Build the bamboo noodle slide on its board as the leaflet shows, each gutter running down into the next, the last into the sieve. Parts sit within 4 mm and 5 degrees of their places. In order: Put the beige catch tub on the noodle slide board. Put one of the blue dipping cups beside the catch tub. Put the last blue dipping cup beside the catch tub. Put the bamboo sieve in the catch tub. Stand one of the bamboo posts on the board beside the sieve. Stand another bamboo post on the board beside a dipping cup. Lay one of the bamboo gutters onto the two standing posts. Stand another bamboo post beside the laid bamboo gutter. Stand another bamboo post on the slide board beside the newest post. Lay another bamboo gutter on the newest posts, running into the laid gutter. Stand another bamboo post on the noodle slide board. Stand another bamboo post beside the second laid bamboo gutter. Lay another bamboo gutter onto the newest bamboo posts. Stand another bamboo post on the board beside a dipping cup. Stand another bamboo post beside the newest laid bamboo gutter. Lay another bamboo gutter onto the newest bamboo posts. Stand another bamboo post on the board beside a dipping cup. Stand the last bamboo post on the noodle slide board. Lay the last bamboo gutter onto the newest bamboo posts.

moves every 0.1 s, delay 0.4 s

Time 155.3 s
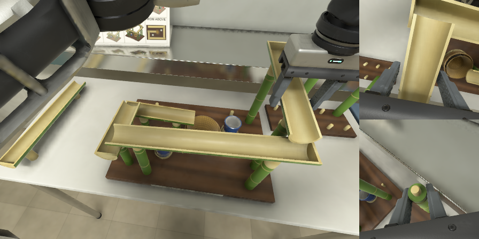C551 R603563361450570552572500569024e620521261 L556561310503600502401503515063e483506302 E508552

R494466506500505500500 L470486505500484500500
R477477509500509500500 L458495507500478500500
R461491510500511500500 L452504508500475500500
R454499509501512500500e496485503 L450508509499475500500
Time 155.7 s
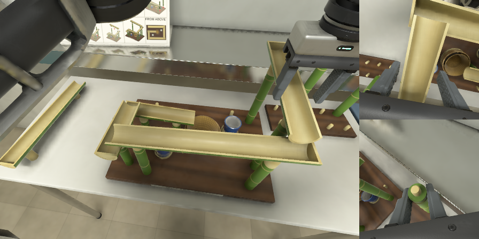C551 R603555361451569553573500568024e620517260 L555554310502600502401502513063e480501302 E508552

R453502508500512500500 L450509509499474500500
R453504508500511500500 L451508508499474501500
R453504508500511500500 L451508508499474501500
R453504508500511501500 L451509509500474501500e455496498
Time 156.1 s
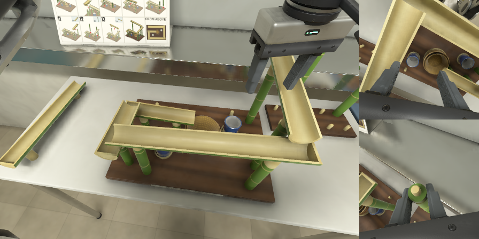C551 R591547365459570559582500557024e619511261 L536553313502600503402502480063e460498309 E508552

R453504506500512501500 L451509509500474501500e456497495
R455504501500513500500 L451509508499475500500e456500493
R457504494500513500500e476483517 L451509508499475500500
R467503479500514501500e488490506 L451510509500474500500
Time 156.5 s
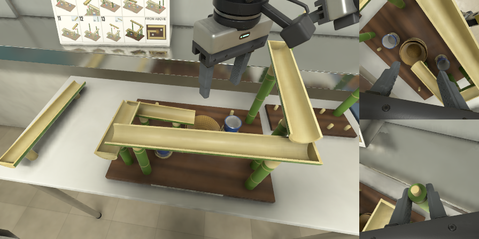C551 R570548368470570565591499542024e612503267 L514557317501600503418502443063e440496310 E508552

R481503466500513501500 L452511508500474501500
R491508467500510501500 L453511508499475501500
R496514476499507501500 L453512508499475500500
R499512488 L452514509500474500500
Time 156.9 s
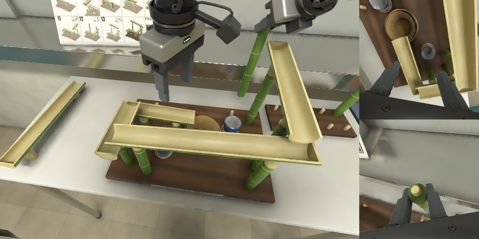C551 R551551367483570570597499525024e603494273 L493561321500600502446502416063e420497306 E508552

L452514508500474501500e466509479
L453514508500475501500e469509478
L453514508500475500500e472512478
L453515509500474500500
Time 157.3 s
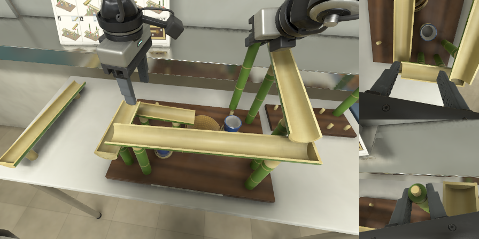C551 R546555355491569571599500512024e604494272 L471566325500600501483501402063e403502298 E508552

L453516509500474500500
L453517508500475500500
L453518508500475500500
L454518508500474500500
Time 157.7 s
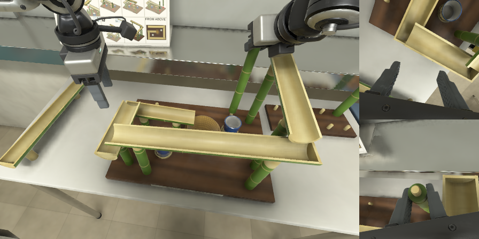C551 R547555355491570571599500512024e604494272 L450573329499600501522501402063e390508288 E508552

L454518508500474501500
L454517508500474501500
L454517508500475500500
L454517508500475500500
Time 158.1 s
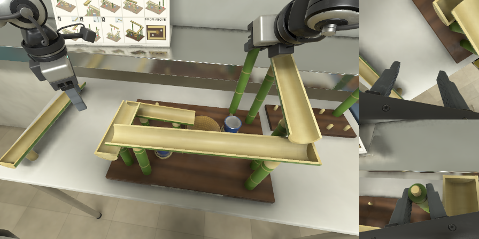C551 R547555355491570571599500512024e604494272 L430581333500600500558500419063e381515279 E508552

L453518508500474500500
L455520508501475500500
L459523507501477500500
L472526505500485500500
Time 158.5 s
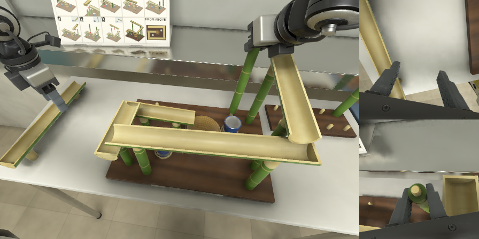C551 R547555355491570571599500512024e604494272 L409588336500600500585500447063e377520273 E508552

L486526503500493501500
L496516501
L500505500
hold
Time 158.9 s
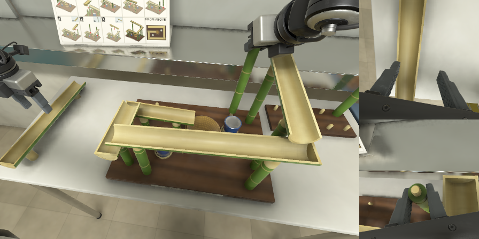C551 R547555355491570571599500512024e604494272 L390598340501600500598499481063e377522272 E508552

L500500500500500500500
hold
hold
R501499501
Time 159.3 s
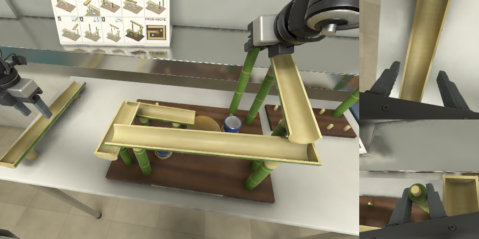C551 R547555355491570571599500512024e604494272 L388604340500600500599500484063e378523274 E508552

R502499502
R501499502
hold
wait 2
R500501500500500500508
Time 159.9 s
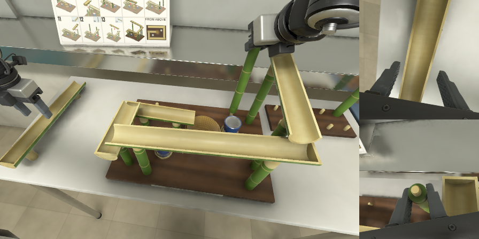C551 R547555355491570571599500512024e604494272 L388604340500600500599500484063e378523274 E508552

R500503500
R500505500
R500507500
R500510500
R500512499
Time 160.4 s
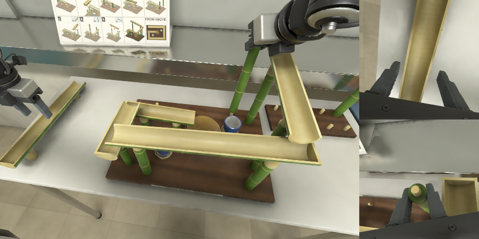C551 R547555355491570571599500512025e604495272 L388604340500600500599500484063e378523274 E508552

R500511499
R500508500
R500505500
hold
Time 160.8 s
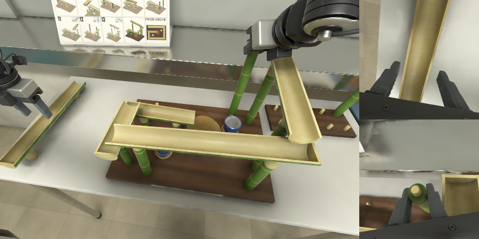C551 R547559355491570571599500512025e604497273 L388604340500600500599500484063e378523274 E508552

hold
R500501500500500500510
R500501500500500500509
hold
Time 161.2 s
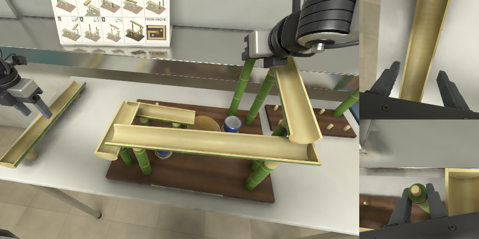C551 R547562355491570571599500512025e604498274 L388604340500600500599500484063e378523274 E508552

hold
R500498499
R501496497e499495497
R501492492
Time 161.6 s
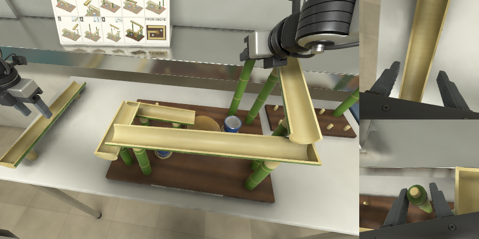C551 R547562355492570571599500512034e604498274 L388604340500600500599500484063e378523274 E508552

R501488487
R503478484
R504467483
R507459492e505482480
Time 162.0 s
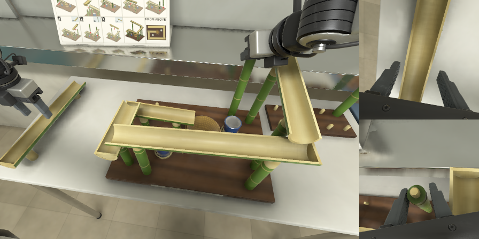C551 R547561354492570571599500512034e605496272 L388603340500600500599500484063e377523273 E508552

R513457507e502484484
R525466516500499500500e506494486
R540482517
R550496514
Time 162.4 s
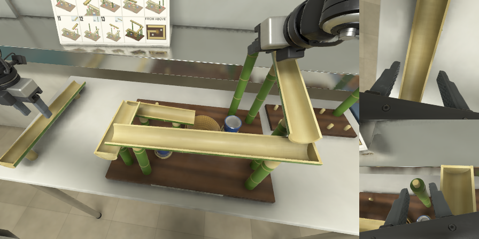C551 R548549347491569571599500512034e608491264 L388603340500600500599500484063e377523273 E508552

R553503512
R553506510500499499500
R553507508e514516485
R553506505500499500500e512515485
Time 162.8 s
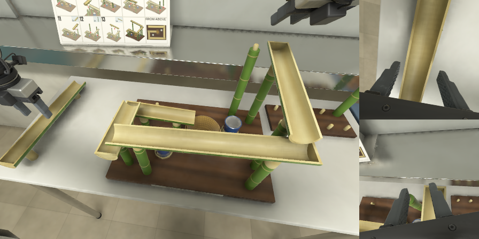C551 R562537353491569571599500512034e614493258 L388604340500600500599500484063e378523274 E508552

R554506502e512516485
R554507498e512518484
R553507494e510515484
R552507490500499499500
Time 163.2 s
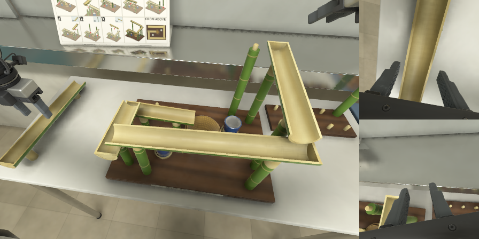C551 R585540357490570571599500514034e620500251 L388603340500600500599500484063e377523273 E508552

R552506486
R551507483500499500500
R550507481
R549507480
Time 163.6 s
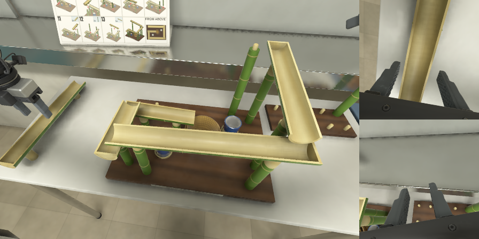C551 R609543356490570571599500514034e625507244 L388603340500600500599500484063e377523273 E508552

R549507481
R540512489500499500500
R523518504
R509517511500500499500
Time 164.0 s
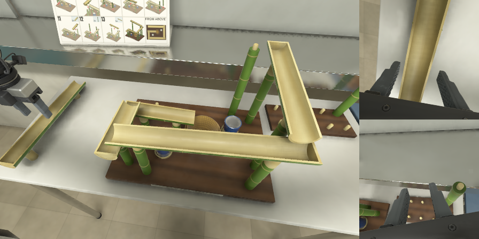C551 R632546348488570571599500516034e627514237 L388603340500600500599500484063e377523273 E508552

R502508507
R500501502
hold
hold
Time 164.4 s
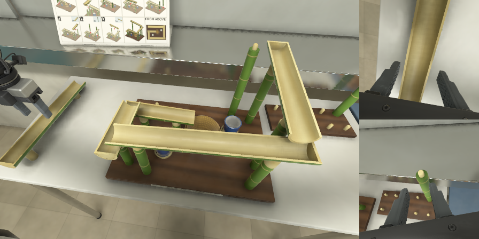C551 R646552345488569571599501517034e627516239 L388603340500600500599500484063e377523273 E508552

R500507507500500500506
R499513513e496496514
R498516517e495498518
R498516517
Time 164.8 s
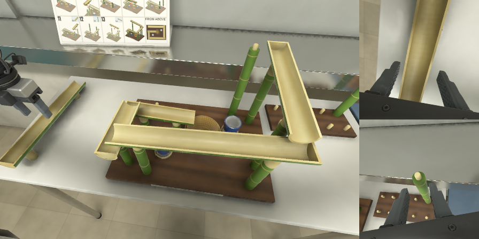C551 R646553346488569571599500516034e627516240 L388603340500600500599500484063e377523273 E508552

R497516515
R498512513
R499506507
R499502502
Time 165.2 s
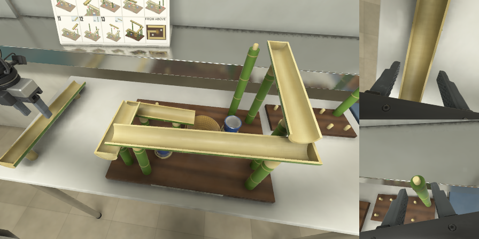C551 R646558352488569571599500516040e625516247 L388603340500600500599500484063e378523273 E508552

hold
hold
R501500500500500500460
hold
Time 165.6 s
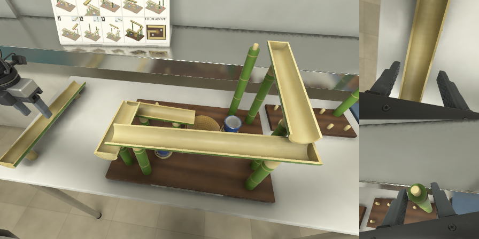C551 R645563356488569571599500516040e624517251 L388603340500600500599500484063e378523273 E508552

R500500500
hold
hold
R500497500
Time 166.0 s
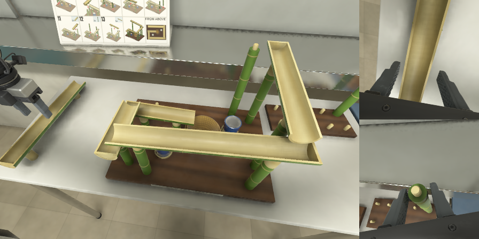C551 R645563356488569571599500516025e624517251 L388603340500600500599500484063e377523273 E508552

R500492500
R500484500
R498479500
R489478503
R478482506
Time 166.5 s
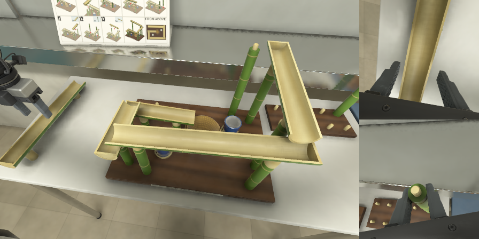C551 R645562356488569571599500516024e624516251 L388603340500600500599500484063e377523273 E508552

R464489508500499500500
R453496508
R449499508500499500500
R448500507500498500500
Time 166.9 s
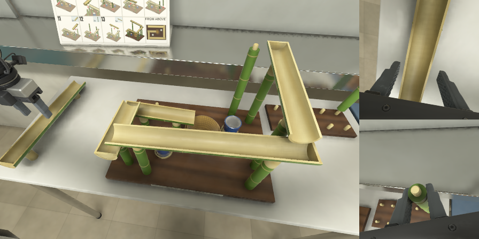C551 R641553357488569571599500516024e624513250 L388603340500600500599500484063e377523274 E508552

R447500507
R448500508500499501500
R448499508500499501500e493495514
R448499507500499500500
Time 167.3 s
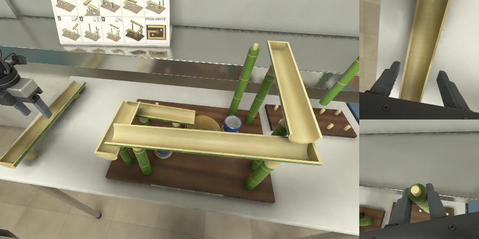C551 R621552361488569571598499518024e623509251 L388603340500600500599500484063e377523273 E508552

R448500507500499500500
R448499507
R448500506500499500500
R448499506500498500500e480486522
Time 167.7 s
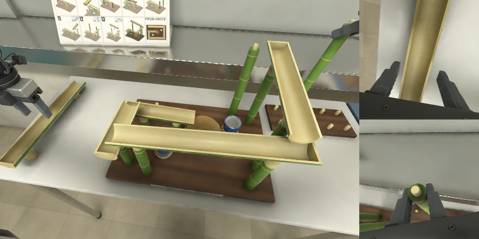C551 R598552365486569571598500520024e620506256 L388603340500600500599500484063e377523274 E508552

R448499505e477486523
R449499505500499501500e476488522
R449500504
R448500504500499500500
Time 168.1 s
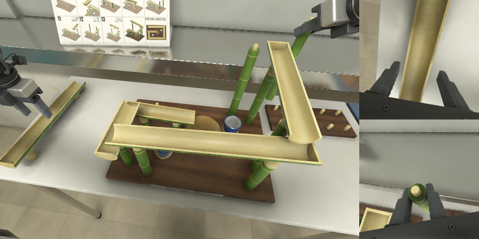C551 R575552368485569570598500521024e612500266 L388604340500600500599500484063e377523274 E508552

R447500503
R447499503500499500500e468493521
R448499503500499500500e466493520
R448499503500498500500e465496519
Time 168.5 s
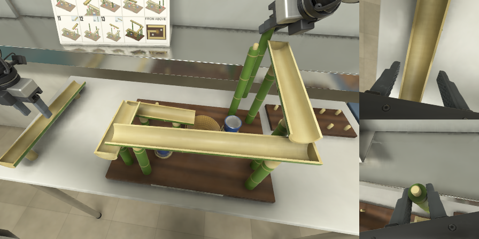C551 R552551370484569570597500523024e601496276 L388603340500600500599500484063e377523273 E508552

R448500502e464498517
R448499502e462500515
R448498502501499500500e461501514
R448500501e460503512
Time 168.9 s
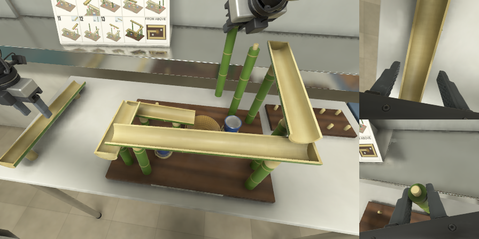C551 R529551372483570570597500524024e586493285 L388603340500600500599500484063e377523273 E508552

R448500501500499501500e458504510
R448499500500498501500
R449498494
R455501488
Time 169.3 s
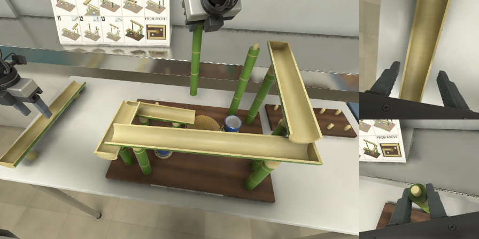C551 R506551373482569570597500526024e568494292 L388603340500600500599500484063e378523273 E508552

R471508483501499500500
R488514480
R498511487500499500500
R501504496
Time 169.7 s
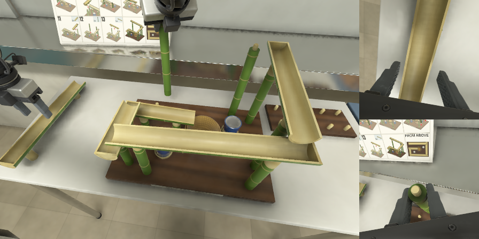C551 R483551371480570569596500528024e551496294 L388603340500600500599500484063e378523273 E508552

hold
hold
R501499501
R502498502
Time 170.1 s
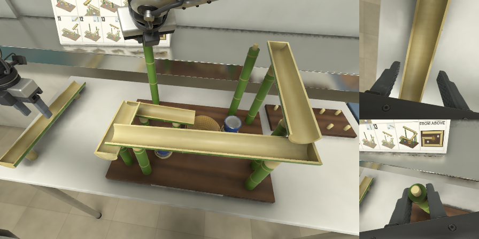C551 R478555365479569569596500529024e550496294 L388603340500600500599500484063e377523274 E508552

hold
hold
hold
R499501500500500500508 L500507501
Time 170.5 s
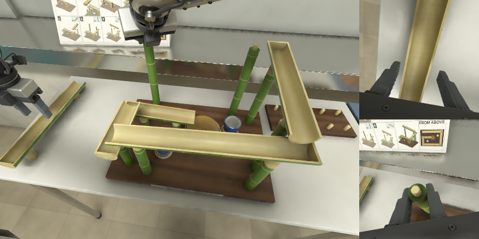C551 R479555365479569569596500529024e550496294 L388603340500600500599500484063e378523273 E508552

R499502500 L501514501
R499505500 L500518501
R500508500 L500519500
R500510500 L500517500501500500500
R500512500 L500513500
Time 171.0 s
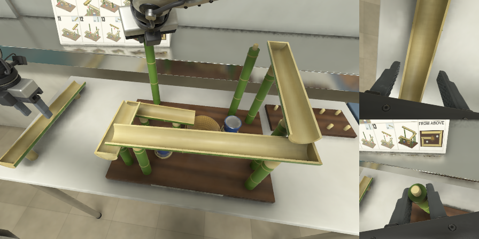C551 R478555366479569569596500529025e550496294 L389606340500600500599500484063e378524275 E508552

R500511500 L500507500
R500509500
hold
R500501500
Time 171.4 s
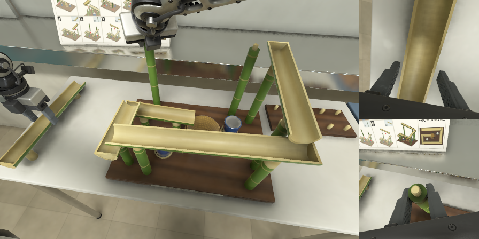C551 R478559366479569569596500529025e550498295 L389613340500600500599500485063e379526277 E508552

hold
hold
R500501500500500500510 L500500500500500500460
R500501500500500500509 L500500500500500500460
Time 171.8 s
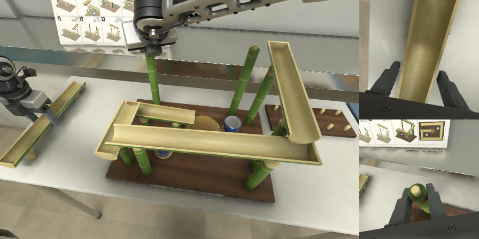C551 R478562366479569569596500529025e549499295 L389614340500600500599500485063e379526277 E508552

L500500500500500500460
L500500500500500500490
R501498499 L500498500500500500490
R501496496 L500494500500500500490
R502492492 L500487500
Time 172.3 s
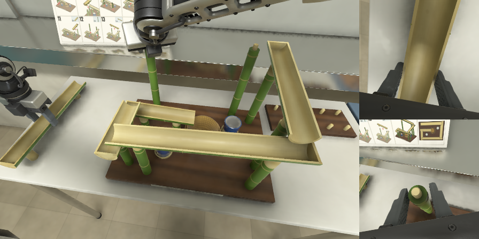C551 R478562366479569569596500529034e549499295 L389614340500600500599500485051e379526277 E508552

R504487488e505485494 L500479500
R510481482 L500469500
R518477474 L500461500500502500500
R530478473 L500454500500505500500
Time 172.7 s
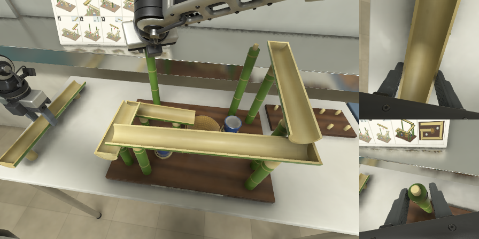C551 R479561364479569569596500529034e550498294 L389613340500600500599500484051e379525276 E508552

R541483476 L500450500499509500500
R549488480e546483481 L501447501499512500500
R551490481e547486478 L501446500500513500500
R551490480e548490475 L500446500500513500500
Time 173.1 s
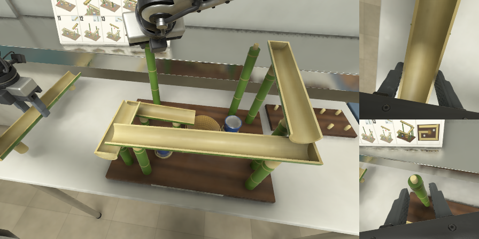C551 R485552355479569569596500529034e560487289 L389598340500600501598500482051e376522271 E508552

R551491480e548494472 L500447500500513500500
R551492481e547499469 L501446501500514500500
R551493481e547503465 L501446501500514500500
R552495480e546507461 L507448501500514500500
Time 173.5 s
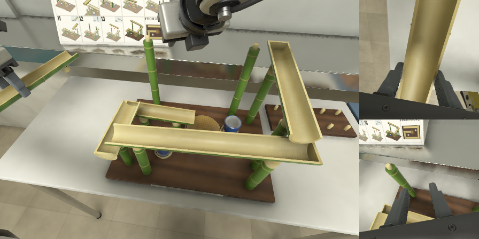C551 R505547346479569569596500529034e581481280 L389574340500600500594500465051e376519269 E508552

R553496480499501499500 L517452503500516500500
R552496480e545524458 L530462505500517500500
R552497480e544534456 L542476507500516500500
R552498481e540541454 L550487508500515500500
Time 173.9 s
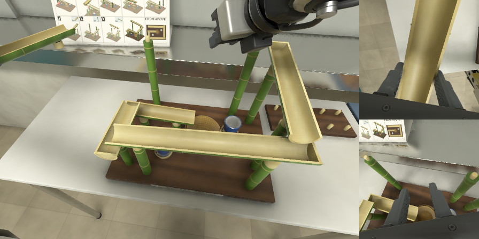C551 R528543337479569569596500529034e602482264 L389550341500600500584500446051e378513272 E508552

R553499481e534548452 L553495509500514500500
R553500480e526549450 L553500509500514500500
R553501480 L553500509500514500500
R548501481 L553500509500513500500
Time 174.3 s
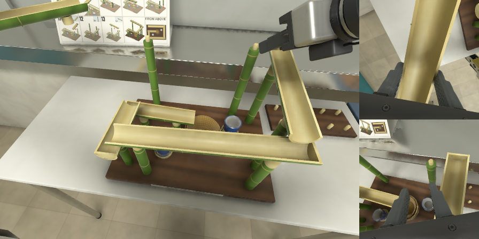C551 R550541328480569569596500528034e621496245 L404536343500600500568500427051e384506280 E508552

R540501485 L553500509500513499500e526488522
R528500490 L553500509500513499500
R513500495 L553499509500513500500
L553500509500513500500
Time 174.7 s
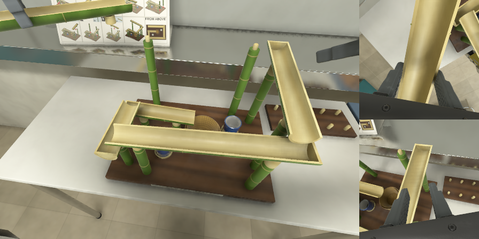C551 R572541319480569569596500528034e629518224 L427535346499600500551500414051e393502289 E508552

R500501501500500500500 L553500509501513499500
L553500508501513499500
L553500508500514500500
L553500509500514500500
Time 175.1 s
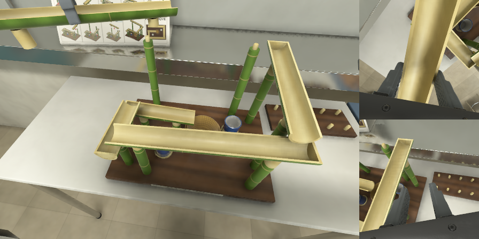C551 R582540315480569569596500528034e629524219 L451535350499600499532500405051e407498299 E508552

L553500509500513500500e547496511
L553500509501513500500
L553499509501513499500
L547504507500512499500
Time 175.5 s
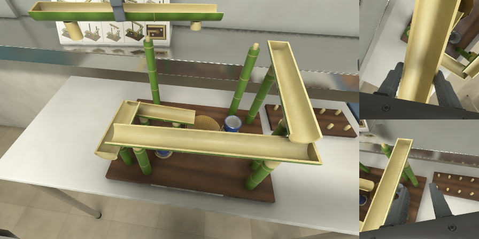C551 R582541315480569569596500528034e629524219 L478535354500600499509499400051e426496307 E508552

L535513506500509500500
L521514504501505500500
L508507502
hold
